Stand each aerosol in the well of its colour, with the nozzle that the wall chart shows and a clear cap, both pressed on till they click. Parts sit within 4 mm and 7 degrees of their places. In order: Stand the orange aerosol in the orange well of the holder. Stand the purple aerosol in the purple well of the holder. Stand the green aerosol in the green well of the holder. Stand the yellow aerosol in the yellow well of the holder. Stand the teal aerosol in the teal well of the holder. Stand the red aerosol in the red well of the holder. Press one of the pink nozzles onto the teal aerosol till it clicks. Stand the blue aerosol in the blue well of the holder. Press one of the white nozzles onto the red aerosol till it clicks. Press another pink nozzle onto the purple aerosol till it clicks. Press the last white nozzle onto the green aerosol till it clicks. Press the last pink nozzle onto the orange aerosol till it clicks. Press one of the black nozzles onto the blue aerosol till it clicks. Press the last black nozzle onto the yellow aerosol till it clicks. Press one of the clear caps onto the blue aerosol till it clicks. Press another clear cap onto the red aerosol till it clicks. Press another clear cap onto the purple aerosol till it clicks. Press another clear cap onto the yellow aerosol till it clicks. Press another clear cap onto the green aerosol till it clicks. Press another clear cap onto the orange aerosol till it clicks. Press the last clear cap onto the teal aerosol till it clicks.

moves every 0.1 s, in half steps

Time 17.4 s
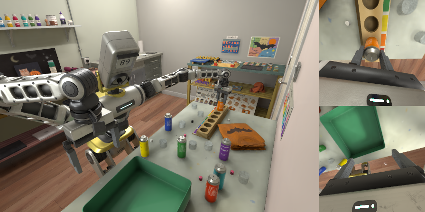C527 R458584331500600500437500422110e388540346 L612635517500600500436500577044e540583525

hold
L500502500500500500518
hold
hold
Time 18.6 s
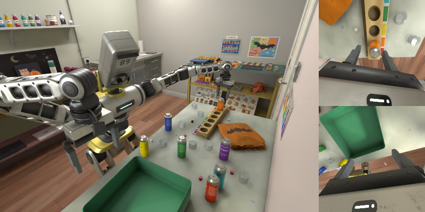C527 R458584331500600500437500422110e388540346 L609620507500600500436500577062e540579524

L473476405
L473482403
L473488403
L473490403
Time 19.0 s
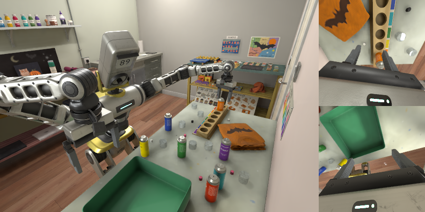C527 R458584331500600500437500422110e388540346 L603616486500600500436500576062e542577521

L473492403
L474494401
L474496401e514476459
L474496401
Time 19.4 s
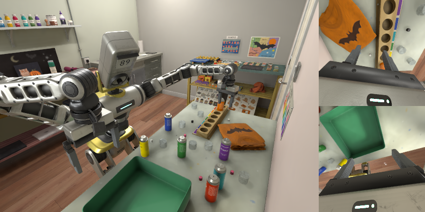C527 R458584331500600500437500422110e388540346 L598615465500600500436500576062e545573514

L473496403
L473500403
L474500401
L474502401
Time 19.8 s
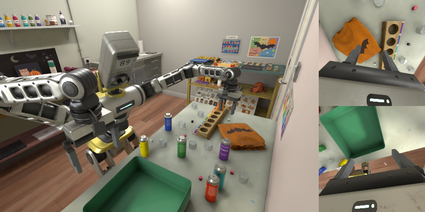C527 R458584331500600500437500422110e388540346 L592615443500600500436500577062e548569502

L474504401
L473506403e507482428
L473506403
L473506403
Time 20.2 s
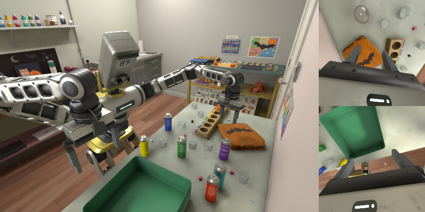C527 R458584331500600500437500422110e388540346 L586616422500600500436500576062e550566486

L473512403
L477516411
L481522428
L487522450
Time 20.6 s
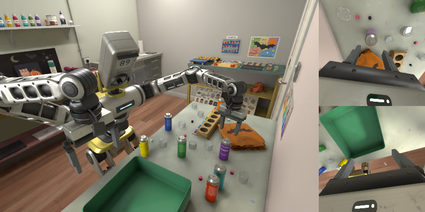C527 R458584331500600500437500422110e388540346 L581620404500600500436500577062e550567470

L494518475
L499514494
L502512502
L502508502
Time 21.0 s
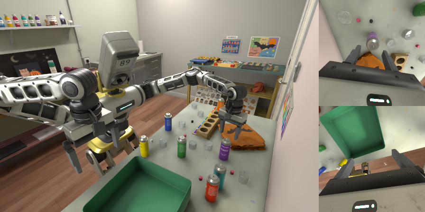C527 R458584331500600500437500422110e388540346 L581623402500600500436500576062e550569467

hold
hold
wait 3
L492512497
L488528495502502500500
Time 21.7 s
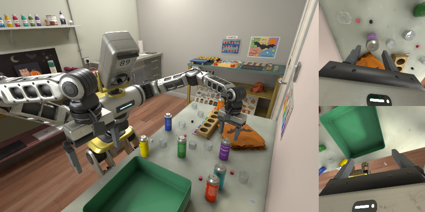C527 R458584331500600500437500422110e388540346 L580625402500600500436500577062e550569468

L492550497
L496562500
L500550502
L500528500
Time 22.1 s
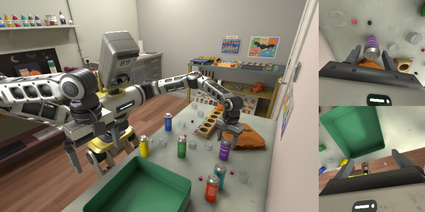C527 R458584331500600500437500422110e388540346 L579636402500600501436499577062e551574467

hold
L500502500
L502500500500500498466
hold
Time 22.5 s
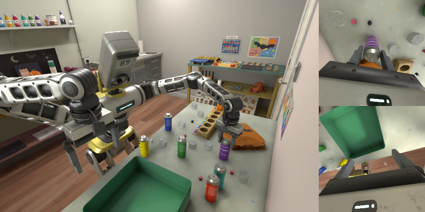C527 R458584331500600500437500422110e388540346 L579636402500600501436500577050e552574467

hold
hold
L500496500
L498482502
L497462508e495476510
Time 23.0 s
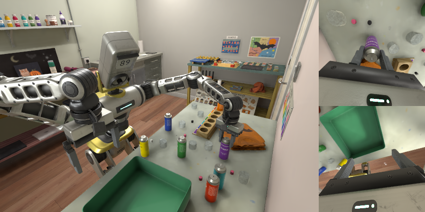C527 R458584331500600500437500422110e388540346 L579634402501600501436500577044e551573468

L494446523
L490438543
L486444563
L482456579
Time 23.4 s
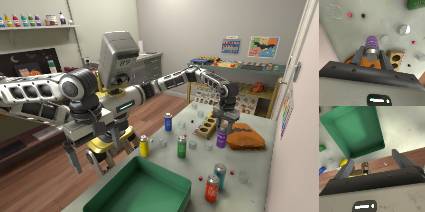C527 R458584331500600500437500422110e388540346 L577622413501600500436500577044e551567477

L479470586500500502500
L479480590
L479488592
L479496592e481512591
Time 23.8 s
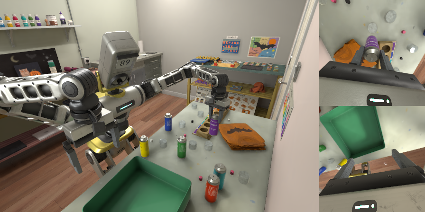C527 R458584331500600500437500422110e388540346 L573618430500600500436500577044e549567498

L477504592e477518590
L477508590
L482512581
L486518563
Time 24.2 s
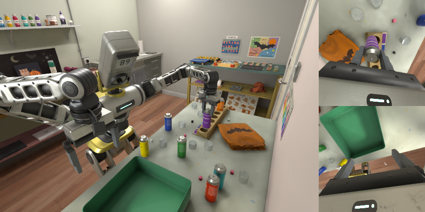C527 R458584332500600500437500422110e388540346 L568620451500600500436500577044e543573516

L492518535
L497514512
L500510502
L500508500
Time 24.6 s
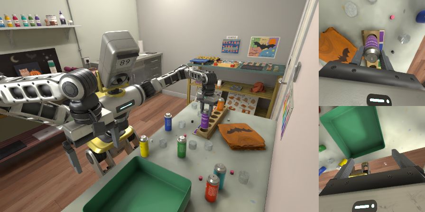C527 R458584331500600500437500422110e388540346 L567623454500600501436500577044e542577521

L500506500
hold
hold
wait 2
L500510500
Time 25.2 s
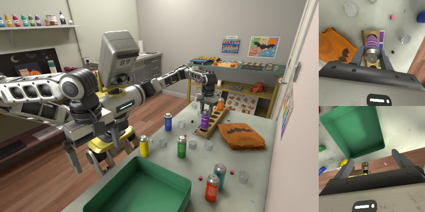C527 R458584331500600500437500422110e388540346 L567624454500600500436500577044e542577521

L498522498
L498538498
L500546500
L500540502
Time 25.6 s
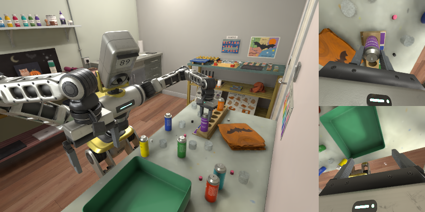C527 R458584331500600500437500422110e388540346 L567630453500600501436499577044e542579521

L500528500
L500514500498500498500
L500504500
hold
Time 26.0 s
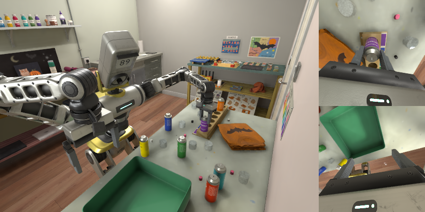C527 R458584331500600500437500422110e388540346 L567635454501600500436501577044e542580522

hold
L500502500500500500518
hold
hold
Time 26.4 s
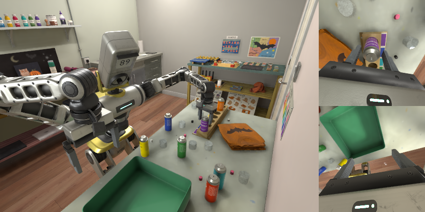C527 R458584331500600500437500422110e388540346 L567635454501600500436500577062e542580521

hold
L500496500
L500480500
L500460498
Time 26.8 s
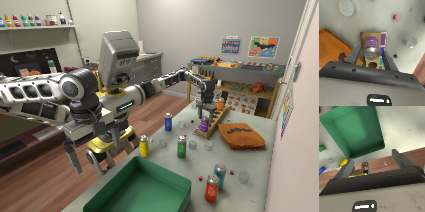C527 R458584331500600500437500422110e388540346 L567634454501600500436501577062e542580522

L497448494e499476494
L489448487e501474488
L469458467
L451468445
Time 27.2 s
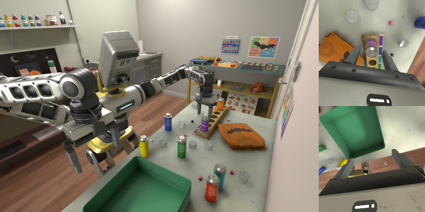C527 R458584332500600500437500422110e388540346 L562622448501600500436501577062e542575519

L440478432
L437486429
L437490429e512458439
L435492427
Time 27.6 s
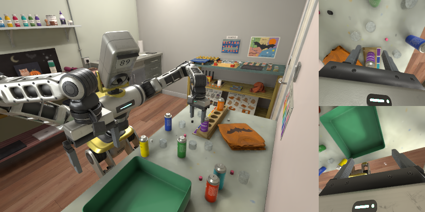C527 R458584331500600500437500422110e388540346 L549619433501600500436500577062e546567507

L435496427
L437498427
L437500427e500468422
L437504429e496472419
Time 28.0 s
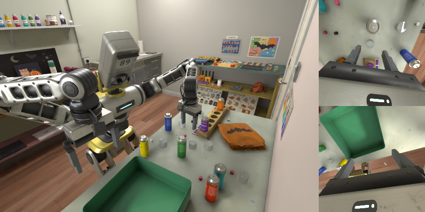C527 R458584331500600500437500422110e388540346 L534619417501600500436500577062e547560490

L446508438e495480429
L457510450e496490441
L475512471e497498466
L491512489e499502488
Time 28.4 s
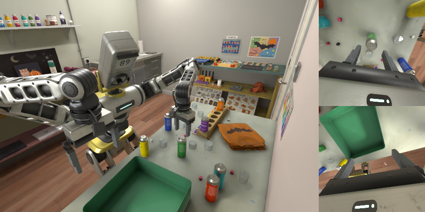C527 R458584331500600500437500422110e388540346 L527621408501600500436500577062e546557477

L500512500500500502500e502504498
L500510500
L500506500
hold
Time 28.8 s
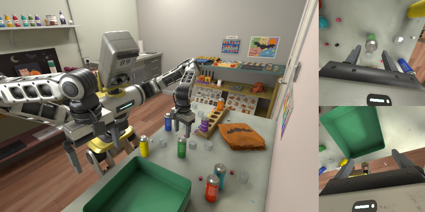C527 R458584331500600500437500422110e388540346 L527623408500600500436500577062e546557476

hold
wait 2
L500532500
L502562500
L502566500
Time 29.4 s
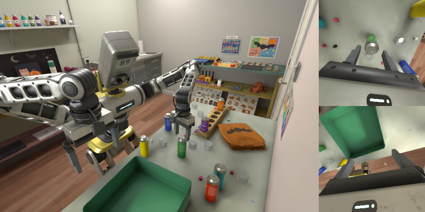C527 R458584331500600500437500422110e388540346 L527629408500600500436500577062e548560475

L500550500498500500500
L500526500
L500508502
L500500500
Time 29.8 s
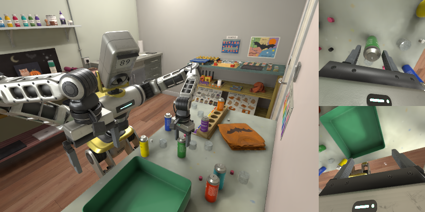C527 R458584331500600500437500422110e388540346 L527636408500600499436501577062e549563475

L500500500500500500466
hold
hold
hold
L500496500
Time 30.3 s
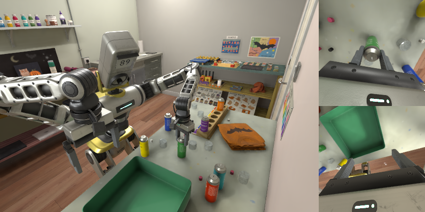C527 R458584331500600500437500422110e388540346 L527636408500600499436501577044e549563475

L500480500
L504458502
L513436515e489472529
L523424530
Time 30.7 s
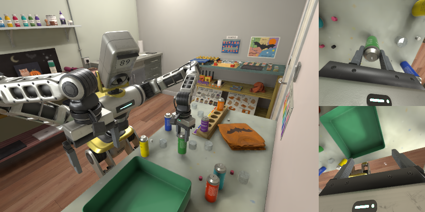C527 R458584331500600500437500422110e388540346 L527630409500600500436500577044e548560478

L536424546
L547430557
L550438563
L554444568
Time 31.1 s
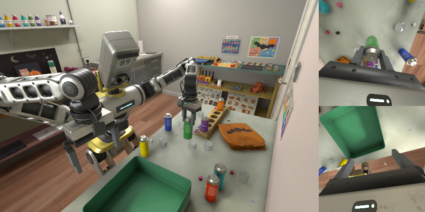C527 R458584331500600500437500422110e388540346 L537613421500600499436501577044e546559493

L555450570e487510567
L557454570e486512563
L559460572e486518559
L561464574e487520555
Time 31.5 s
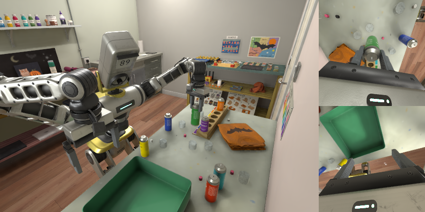C527 R458584331500600500437500422110e388540346 L549603436500600499436501577044e543562507

L561468576
L561470576
L563476577
L565480577
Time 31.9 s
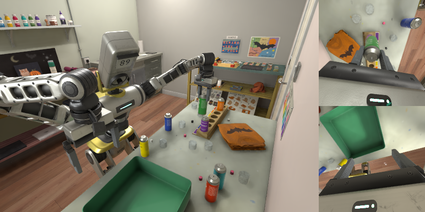C527 R458584331500600500437500422110e388540346 L562596453500600499436500577044e541568517

L565486579
L565494579
L565502579e487514525
L565510579e488508521
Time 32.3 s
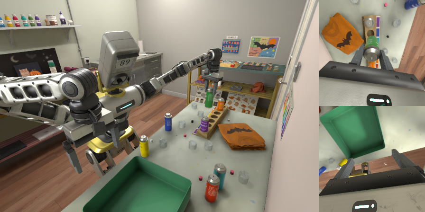C527 R458584331500600500437500422110e388540346 L576595471499600499436500577044e539573523

L563524575e490516519
L559540572e494526518
L554556564e494530518
L545570553e492528517
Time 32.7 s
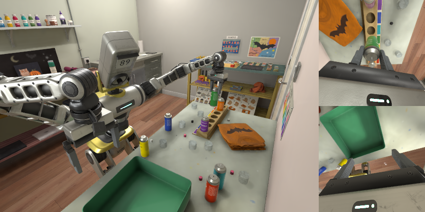C527 R458584331500600500437500422110e388540346 L589603486499600499436501577044e537577527

L533580535
L520580522
L509568509
L504548502
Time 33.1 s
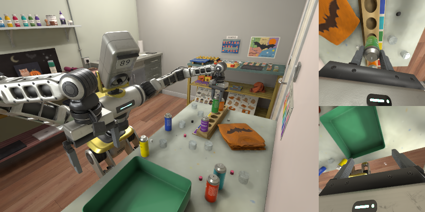C527 R458584332500600500437500422110e388540346 L594620492500600499436500577044e535584530

L500528500
L500514500
hold
hold
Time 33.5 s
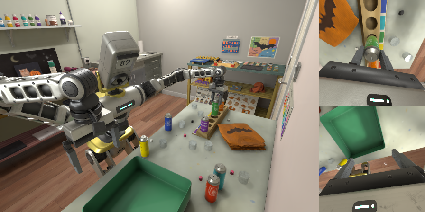C527 R458584331500600500437500422110e388540346 L594624492500600499436500577044e535585531

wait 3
L498508498
L498520498502500500500
L500534500
L502542500
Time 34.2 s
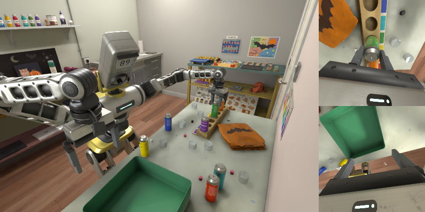C527 R458584331500600500437500422110e388540346 L594627492500600500436500577044e535586531

L500540500
L500530500
L500514500
L500504500
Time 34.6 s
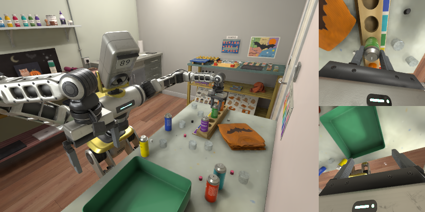C527 R458584331500600500437500422110e388540346 L594635492500600500436500577044e534587532

hold
hold
L500502500500500500518
hold
hold
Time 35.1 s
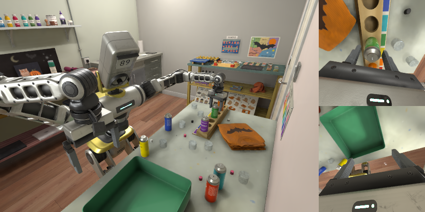C527 R458584331500600500437500422110e388540346 L594635492500600500436500577062e534587532

hold
L500486500
L498466500
L491444491
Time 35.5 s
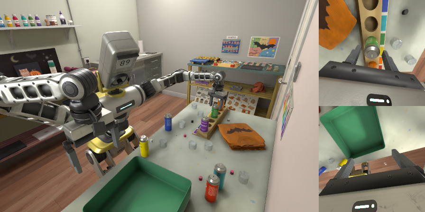C527 R458584331500600500437500422110e388540346 L593630492500600500436500577062e535587532

L480428478
L464428460
L445438446
L432452437
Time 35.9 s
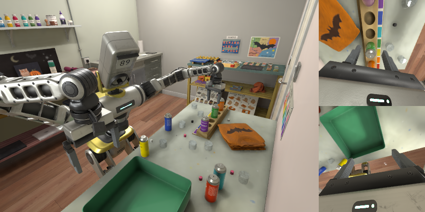C527 R458584331500600500437500422110e388540346 L584616482500600500436500577062e535584531

L426466430
L423478428
L421486430
L416490431
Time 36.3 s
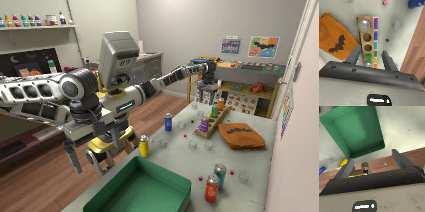C527 R458584331500600500437500422110e388540346 L567611467501600501436500577062e537581528

L414494431e510470479
L414498431e511464475
L414500433
L412504435
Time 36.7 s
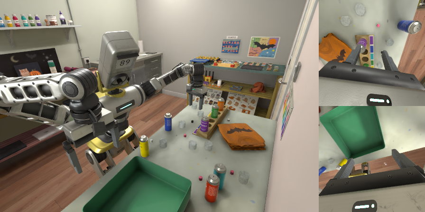C527 R458584331500600500437500422110e388540346 L549610453501600501436500577062e539574523

L410506435
L410506437e513452447
L410508439e510448441
L407510441e509448433
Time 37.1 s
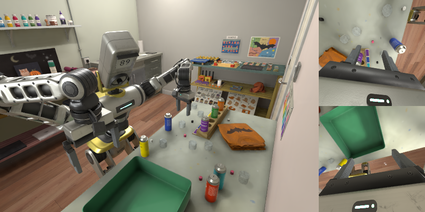C527 R458584331500600500437500422110e388540346 L532612441501600501436500577062e542564511

L407512441e506450422
L407512443e500448416
L405512444e493450409
L405514444e486452402
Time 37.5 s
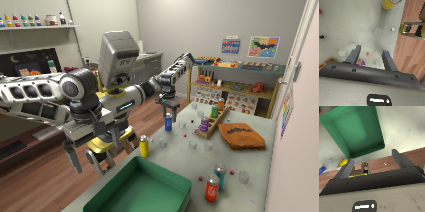C527 R458584331500600500437500422110e388540346 L509614427501600501436500577062e542552493

L403516446
L403518448
L403518448
L408520451e454470399
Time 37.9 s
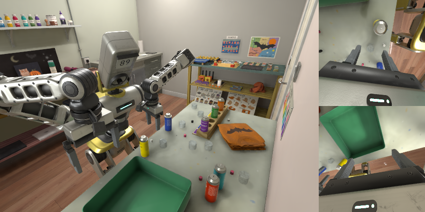C527 R458584331500600500437500422110e388540346 L489618417501600501436500577062e536544470

L416522458
L439520470
L470516483
L491512491
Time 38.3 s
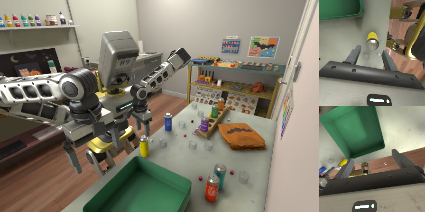C527 R458584331500600500437500422110e388540346 L478622411500600501436500577062e529541456

L498510498
L500506498
hold
L500502500
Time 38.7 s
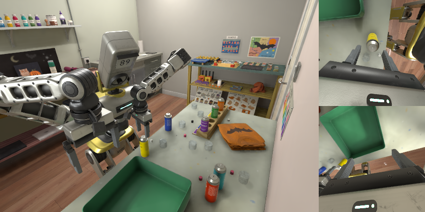C527 R458584331500600500437500422110e388540346 L478623411500600500436500577062e529541455

hold
L500500500
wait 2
L498530502
L496560502
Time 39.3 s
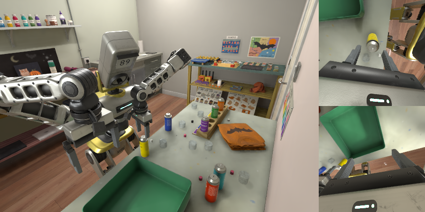C527 R458584332500600500437500422110e388540346 L478626411500600500436500577062e529542454

L498564502
L500548502
L500526502
hold
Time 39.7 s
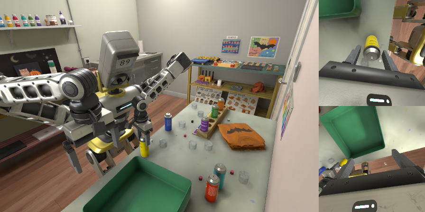C527 R458584331500600500437500422110e388540346 L478636412500600500436500577062e528545448

hold
L500500500500500500466
hold
hold
